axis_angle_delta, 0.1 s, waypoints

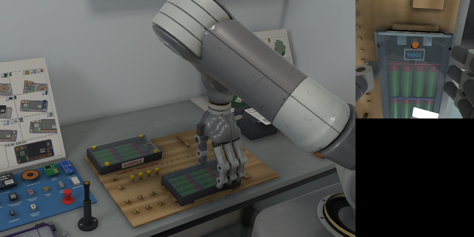R 510 -21 56, -4 -5 -100, -100 -3 4, 98, tips 0 -63 176, 30 58 178, 0 58 178, -30 58 178. Camera -261 594 720, 75 -47 -47, -49 -87 7

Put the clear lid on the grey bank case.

position: 0.1 0.1 -0.1; rotation: -0.94 0.33 -0.08 0.9; gripper: 8.4; thumb: 0.0 1.6 0.0; index: 0.0 -0.9 0.0; middle: 0.0 -0.9 0.0; ring: 0.0 -0.9 0.0
